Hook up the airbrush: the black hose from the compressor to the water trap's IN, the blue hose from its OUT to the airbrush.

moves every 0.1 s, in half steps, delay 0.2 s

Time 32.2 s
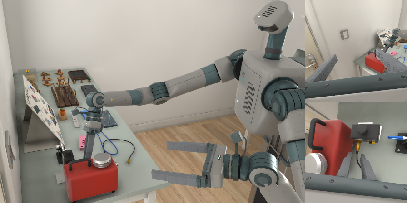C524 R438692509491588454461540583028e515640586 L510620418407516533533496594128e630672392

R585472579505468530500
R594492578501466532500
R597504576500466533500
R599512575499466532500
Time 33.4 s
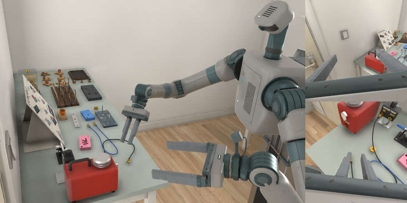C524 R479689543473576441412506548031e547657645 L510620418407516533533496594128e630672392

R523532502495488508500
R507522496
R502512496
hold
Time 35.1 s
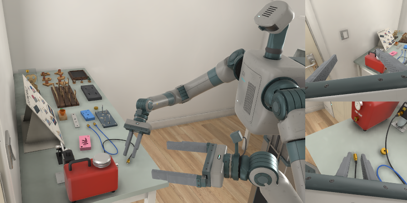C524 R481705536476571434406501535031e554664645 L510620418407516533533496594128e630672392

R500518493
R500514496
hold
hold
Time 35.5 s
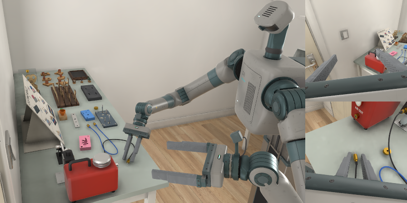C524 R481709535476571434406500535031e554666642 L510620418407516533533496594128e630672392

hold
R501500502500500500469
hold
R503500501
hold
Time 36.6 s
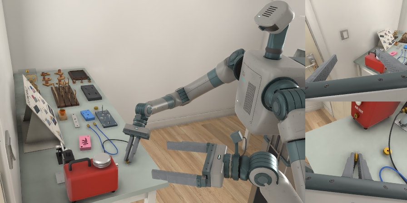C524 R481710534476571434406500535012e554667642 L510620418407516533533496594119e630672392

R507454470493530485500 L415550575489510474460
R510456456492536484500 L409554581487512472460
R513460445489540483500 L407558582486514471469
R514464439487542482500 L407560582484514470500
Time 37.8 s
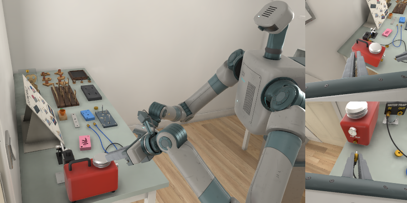C524 R484694511456567440442530576012e557682617 L467647454430559541549498587006e574659395

R487522472490522495500 L411552580480512475500
R486522485493514497500 L417548575482510478500
R491516494 L432538561486508485500
R496508498498504501500 L452526547
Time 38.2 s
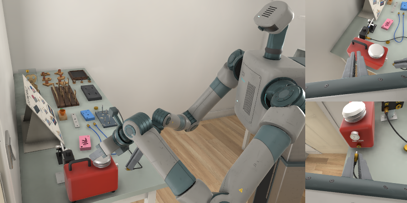C524 R483697503449565444459539582012e562688604 L452656467444573538555499583006e553654408

L473514529
R503498501
hold
hold
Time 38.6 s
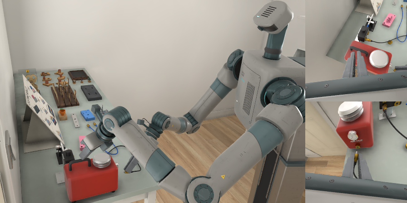C524 R482699502447565445462540583012e563690602 L442662475450579536558500581006e543649418

hold
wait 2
L504496502
L504494502
hold
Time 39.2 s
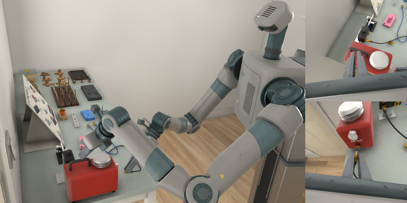C524 R482699502447564445462540583012e563690602 L442662476450579536558500581006e543650418

hold
hold
R493502497499500498500 L501520502
R487506494499498498500 L499544503502498499500
R480506491 L498568504e517536515
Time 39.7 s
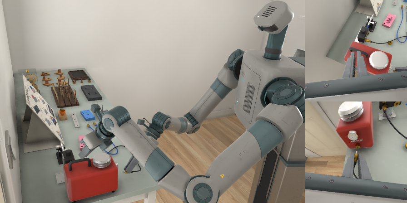C524 R482699502447564445462540583012e563690602 L442662476450579536558500581006e542649418

R480504491 L494576506
R483500492 L497568507
R487498494 L500554504
R490498495 L504540502
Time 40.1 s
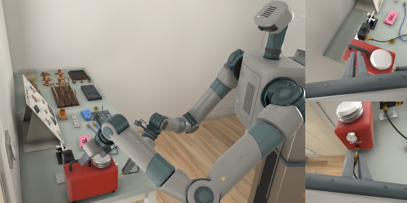C524 R479700500448565444462541583012e561689601 L441671476450579536558499582006e545654420

R490498495 L503530501
R488496496 L503524501
R487496494 L500524500
R482496495
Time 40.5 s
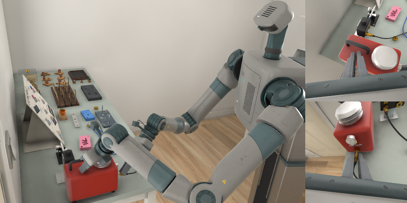C524 R477700499448565444462541583012e560688599 L441679477450579536558499582006e547658421

R479496492 L500526500
R472496489
R469496489
R465494486
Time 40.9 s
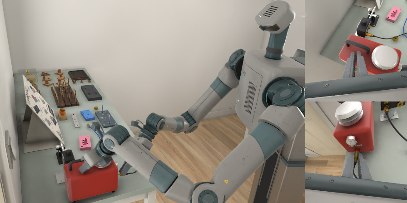C524 R476700499450566444462541583012e558687598 L441679477448578536558500582006e548658421

R464492487
hold
R469488491
hold
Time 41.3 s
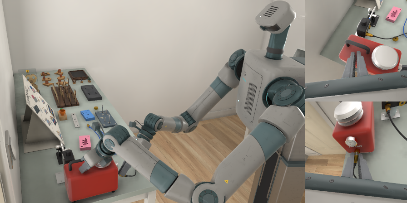C524 R475701498451567444462541583012e557686597 L441679477448577536558500582006e548658421

L503526501
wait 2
R491494496498502504500
R504498502500500500500
R517498508503496501500
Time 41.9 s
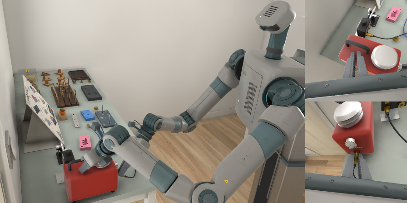C524 R474701498450567444462541583012e556686597 L441679477448577536558500582006e548658421

R530500514508490505500
R536502520515482509500e494490539
R532504520521474515500
R524506520525470517500
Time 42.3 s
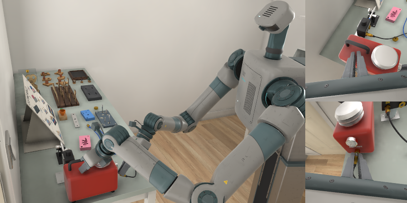C524 R476701499451567444460539583012e557686599 L441679477449578537558500582006e548658420

R520510521525470517500
R516512521523470518500
R508514521521472518500
R503514517518476517500
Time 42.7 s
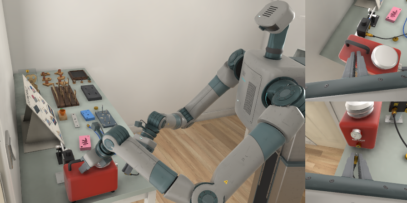C524 R481702502453570446445524580012e554683606 L441679477448577537558500582006e548658420

R500514514515478517500
R499514510513480513500
R498514508512484511500
R500518504508488509500
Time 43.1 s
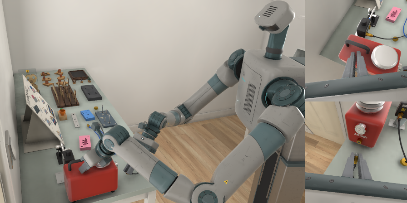C524 R482704505453571447432509573012e552681612 L441679477448577537558500582006e548658420

R500522504504492507500
R499524503
R499520503501498502518
R501518502
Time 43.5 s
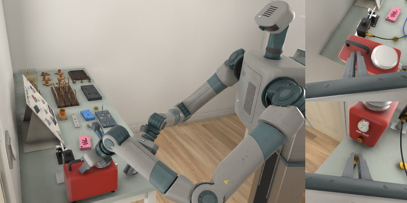C524 R482707506453571447426501567012e552679614 L441679477448577537558500582006e548658420

hold
hold
hold
hold
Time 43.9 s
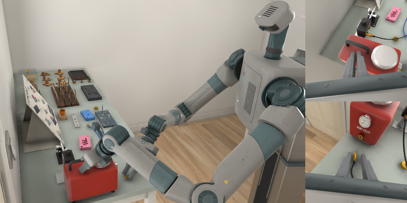C524 R482710506453571447425500566030e553680615 L441679477448577537558500582006e548658420

hold
hold
R497500499
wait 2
R499500498
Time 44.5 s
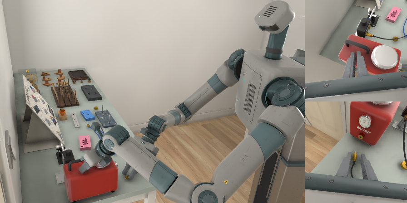C524 R482710506453571447425500566030e553680614 L441679477448577537558500582006e548658420

hold
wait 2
R502498499493500507500
R503496498485500514500
R503498498479500520500
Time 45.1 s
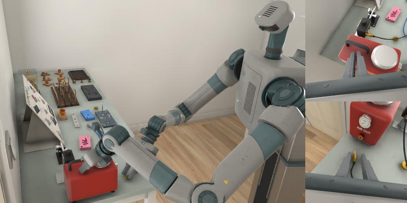C524 R481710506453571447425500566030e553680614 L441679477448577537558500582006e548658420

R505498497478500521500
R503500498480500517500
R502500499486500511500
R500500500493500507500
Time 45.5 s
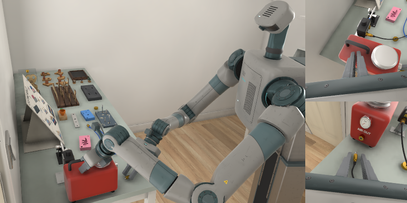C524 R482709505446559440425500566030e559683617 L441679477448577537558500582006e548658420

hold
hold
R499500498500500500470
hold
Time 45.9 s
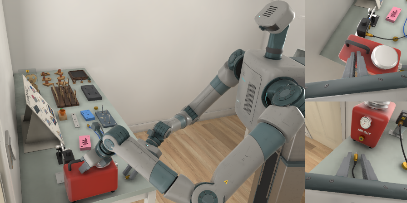C524 R482709505444554437425500566030e564685619 L441679477448577537558500582006e548658420

hold
R500500500
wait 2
R502492499499502498500
R501486497499504494500
R501482494495510489500
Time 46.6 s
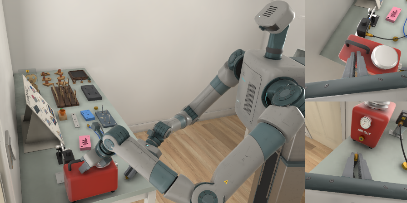C524 R482709505444554437425500566012e564685619 L441679477448577537558500582006e548658420

R500482496494516483500
R500482496492520476500
R500480496490524473500
R499478494489526471500
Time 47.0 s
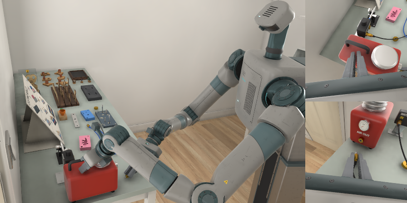C524 R482707505444556439428505570012e564686616 L441679477448577537558500582006e548658420

R499478491486528471500
R497478492484528470500
R498478489484526470500e497508457
R496480490484522475500
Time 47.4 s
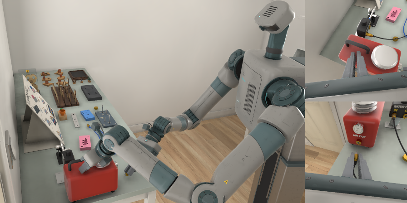C524 R482703504445561443441520578012e564688609 L441679477448577537558500582006e548658420

R495484489487518480500
R496488490489514486500
R496492493492510491500
R498494497494506494500
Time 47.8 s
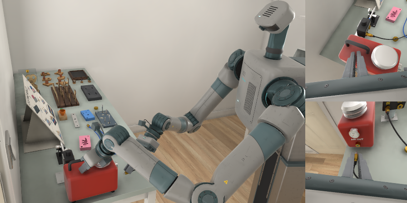C524 R482700502447564444456536582012e564690603 L441679477448577537558500582006e548658420

hold
R500500500
hold
hold
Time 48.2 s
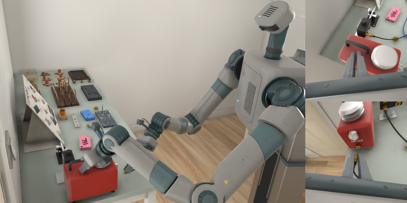C524 R481699501448564444462541583012e564690600 L441679477448577537558500582006e548658420

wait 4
R493504500
R485508498502500499500
R480508494
R480506494
R483502492
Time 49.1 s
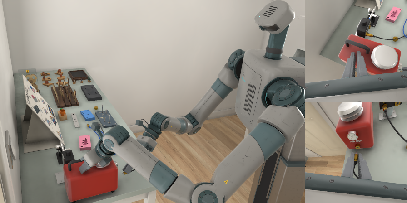C524 R480700501448565444462541583012e564690600 L441679477448577537558500582006e548658420

R484500493
R487498494
R487500494
R487500494
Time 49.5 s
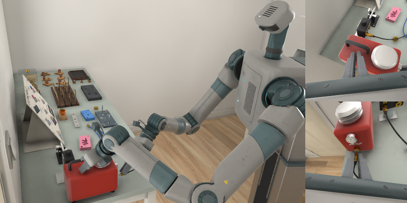C524 R477700500448565444462540583012e561689598 L441679477448577537558500582006e548658420

R487500494
R484498493
R480498491
R476498489
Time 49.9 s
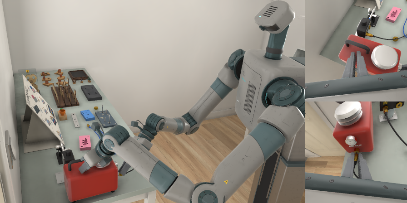C524 R476700499448565445462541583012e560688597 L441679477448577536558500582006e548658420

R476498489
R474498488
R474498488
R478498490
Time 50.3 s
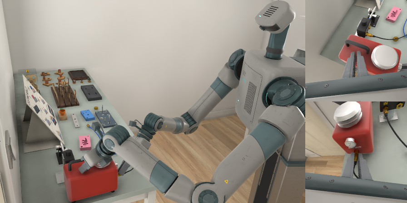C524 R474700499449566445462540583012e558687596 L441679477448577536558500582006e548658421

R478498490
hold
hold
R484498493
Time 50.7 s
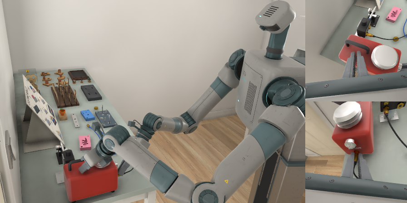C524 R474700498450567445462540583012e557687596 L441679477448577536558500582006e548658421

R491498496
R500500500
R507500503
hold
hold
